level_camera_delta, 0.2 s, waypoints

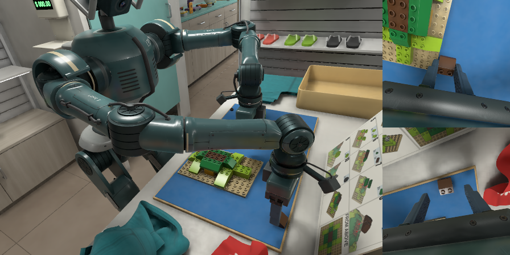R 167 481 385, 0 100 1, -56 0 -83, 70. L 143 458 644, 1 100 0, 48 0 87, 30. Base. Camera 543, -5 53 85, 100 9 0

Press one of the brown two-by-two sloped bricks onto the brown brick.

R500500500 L434493479500502501470 B500500500
